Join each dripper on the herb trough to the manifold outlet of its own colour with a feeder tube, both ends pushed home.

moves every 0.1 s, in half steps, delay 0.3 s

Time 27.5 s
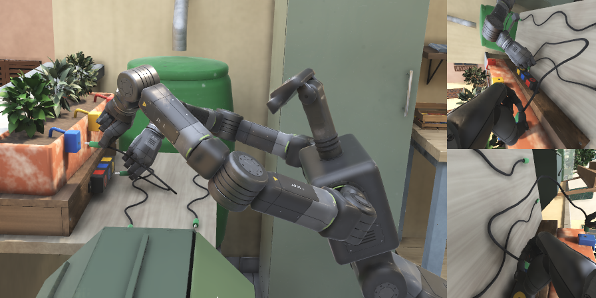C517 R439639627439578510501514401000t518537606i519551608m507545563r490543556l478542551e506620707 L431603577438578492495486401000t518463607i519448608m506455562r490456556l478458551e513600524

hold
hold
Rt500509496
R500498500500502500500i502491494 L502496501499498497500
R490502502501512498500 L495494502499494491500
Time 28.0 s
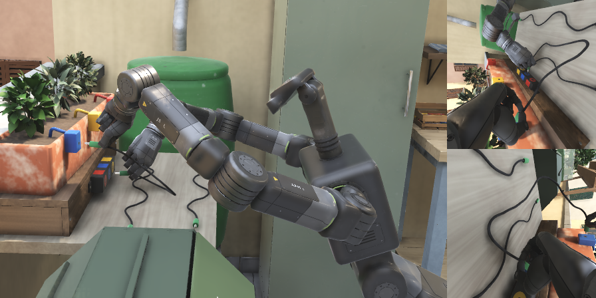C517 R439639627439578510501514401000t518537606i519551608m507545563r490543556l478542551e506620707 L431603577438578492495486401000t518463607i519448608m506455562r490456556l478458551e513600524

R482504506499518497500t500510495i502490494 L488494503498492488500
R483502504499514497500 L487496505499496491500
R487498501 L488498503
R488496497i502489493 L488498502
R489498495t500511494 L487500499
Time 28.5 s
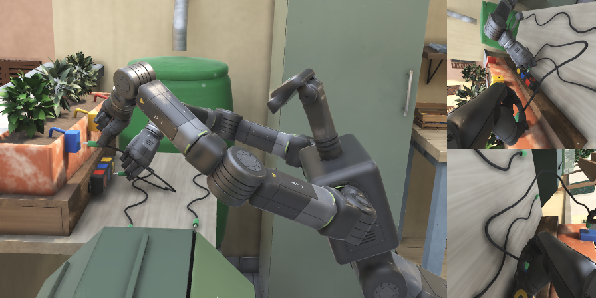C517 R436640628441579515493514401000t518538606i519551608m507545563r490543556l478542551e505620705 L429602577443582490498486401000t518463607i519448608m506455562r490456556l478458551e511598530

R490498493 L489500500
R486498496t501512493i503488492 L486502498499498502500
R480502500t501514493i503487491 L481506498
R476506505500502500500t501515492i503486490 L477510499
R476504505 L476508496
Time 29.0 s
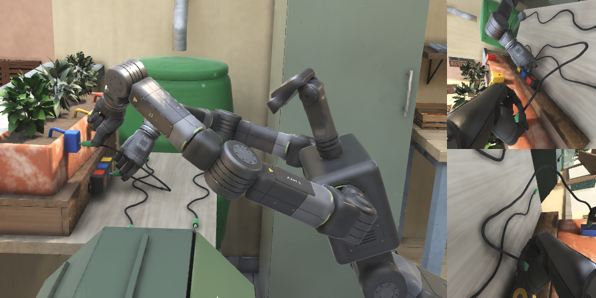C517 R434640627441579516492514401000t519538606i520550607m507545563r490543556l478542551e504620703 L427602577444582490497486401000t518463607i519448608m506455562r490456556l478458551e510598534

R473502506 L472510495500498500500
R471504507 L469512496
R469506506 L469514496
R475504507e501494498
Re501492498
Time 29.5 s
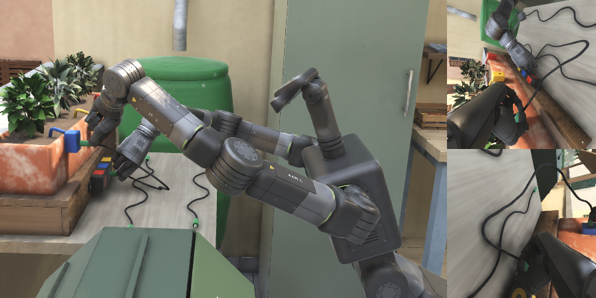C517 R431641627441579516492514401000t519538604i520550606m507545563r490543556l478542551e503621701 L424603577444582490498486401000t518463606i520449607m506455562r490456556l478458551e508598538

hold
hold
hold
hold
R488500503i502487492 L487504494t501483491
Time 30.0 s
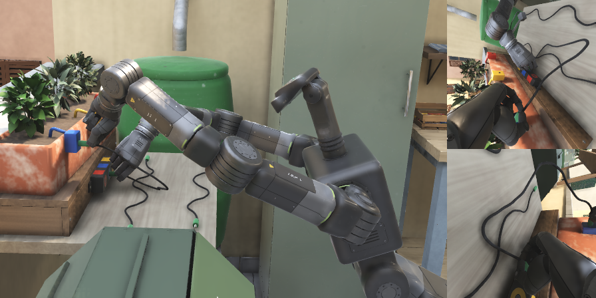C517 R431641627441579516492514401000t519538604i520550606m507545563r490543556l478542551e503620700 L424603577443582490497486401000t518463606i520449607m506455562r490456556l478458551e508598539

R501496498t499509497i501494496m500500502r500499502l500499501 L498498495500500500500t500489494i501508494m500501503r500501502l501501502
R505496498t499498501i499507500m500499505r500498506l501498505 L504496495t499500500i499495499m500502507r500502506l501501503e510492482
R509494499t498490502i497516501m500497509l501498506 L508496497t499509500i498485500m500500508r500504507l501503507
R513486501t498487504i496517502m500499508l501498507 L513486499t499511501i497484501m500501509r500502507l500502504
R515476500t498486504m500500506r500500502 L519474502t499512502i497485502m500500506r500501505
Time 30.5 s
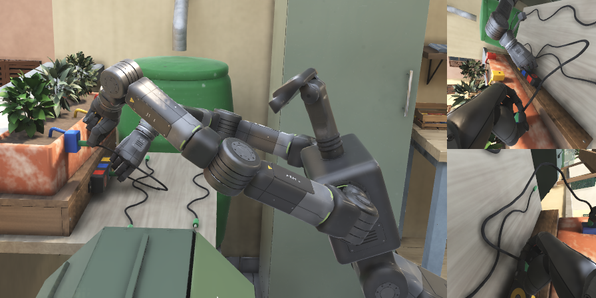C517 R431641627442579516491514401000t519538604i520553606m507544566r490541559l478540553e503619701 L424603577444582490497486401000t518463605i520446606m506456567r490458559l478459553e509597536

R523460501t499495501i499504501m500501503r500500502 L528456501500498500500t500505501i499494501l500500502
R530448506500502500500t500500499r500500502l500500502 L535448500499492502500t500501500i499500500r500500502
R530446515499518502500r500500502l500500501 L535452500500474504500i500502500
R529452523498536504500r500500502 L534466497500458504500l500500502
R525460533498546506500r500500502 L533480494502450505500i500501500
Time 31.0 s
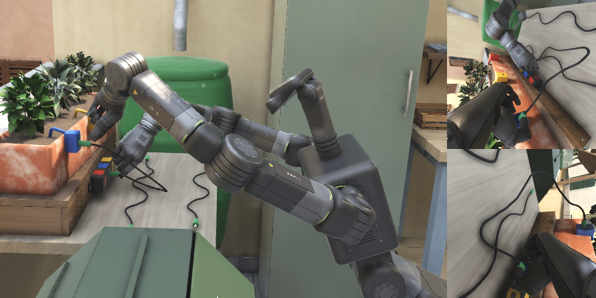C517 R436632627442579517490514401015t517526607i517567608m507543574r490540564l479539559e505616703 L430594577443581487502486401015t517474607i517431608m506456574r490460566l478461558e512593535

R523464538498546506500e519464512 L534488493501448507500l501500501e532478466
R523470549498546504500 L537500490501446507500e533478468
R523474558498546504500 L538510488502448505500e528482475
R521482568498548504500 L536524487502448505500e522488479
R519486571498546506500 L536532487501448507500e520488484
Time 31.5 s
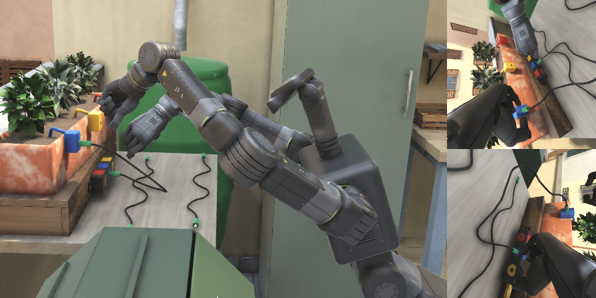C517 R443623638450578538451511413014t517527607i517567608m507543574r490540566l478539560e510606707 L439591574450579463547488412014t517473607i517433608m506456574r490460566l479461559e520587526

R517494577499546506500 L535544484501446507500e516492487
R515502582500546504500 L534556482502446505500
R512508583498546504500 L530566480502446505500e492512494
R508516584498546504500 L528574481502448505500e481522498
R502524581498546506500 L522582483502448505500e479518508
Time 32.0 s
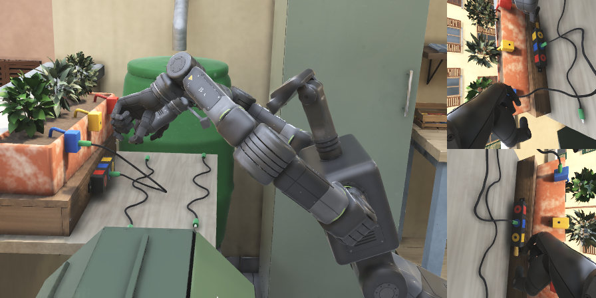C517 R447621657464576554422507438014t517527607i517567608m507543574r490540566l478539560e515604714 L447600569466577446579492440014t517473607i517433608m506456574r490460566l479461559e526585521

R498532580498548506500 L516588483500446504500
R494540571500546504500 L508590486499446506500
R487546560500544504500 L502590486501450507500e470512535
R481550544498536504500 L494586489502460505500e471516531
R481546529499524502500e489516495 L489570491501472503500e472522525
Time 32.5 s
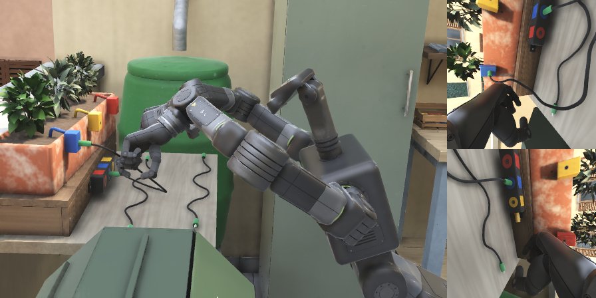C517 R447630680488576563402502479014t517527607i517567608m507543574r490540566l478539560e518607720 L453625564494576436599498488014t517473607i517433608m506456574r490460566l479461559e520589523

R482540516502512501500 L487556494502484501500
R484528506 L488536497
R494516499 L494520499
hold
R503498499
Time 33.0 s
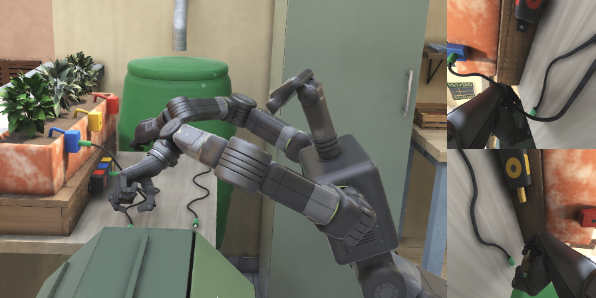C517 R443641686497576564400500495014t517527607i517567608m507543574r490540566l478539560e516611719 L450641562504577436600500506014t517473607i517433608m506456574r490460566l479461559e515594527

hold
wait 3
R502496496
hold
hold
hold
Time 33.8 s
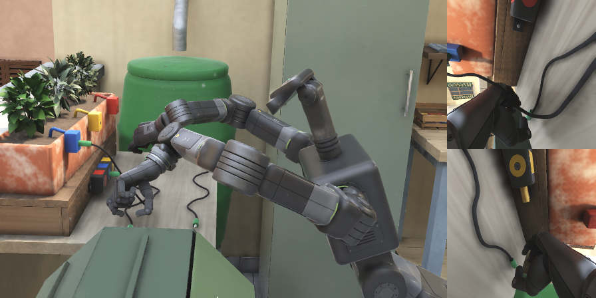C517 R443641686497576564400500494014t517527607i517567608m507543574r490540566l478539560e516612719 L450641563504577436600500506014t517473607i517433608m506456574r490460566l479461559e514595527

R503512499t500502500i500497500 L503512499t500497500i500503500
R503526499t501505500i501494500 L503526499t500495500i501505500
R500534500 L500534500i501505500
R500526500i501494500 L500528500i501505500
R503516499t500502500i501494500 L503518499t500498500i500505500
